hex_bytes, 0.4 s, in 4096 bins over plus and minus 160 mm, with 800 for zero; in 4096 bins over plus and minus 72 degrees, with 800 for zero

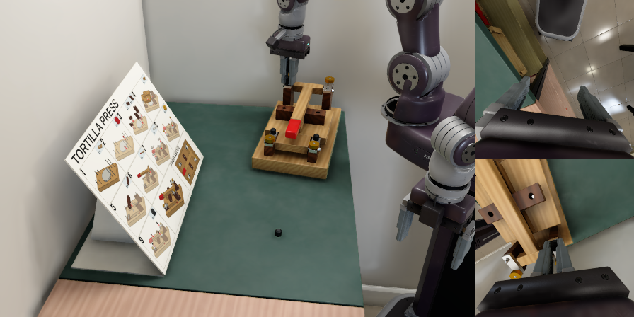R 137 600 1289, 1 100 0, -90 0 44, 13. L 343 647 676, 0 100 0, 73 0 -68, 94. Base. Camera 1602, 0 56 83, 100 1 0

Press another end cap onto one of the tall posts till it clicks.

80A7F988F800800800FFF800805800800800800000800800800
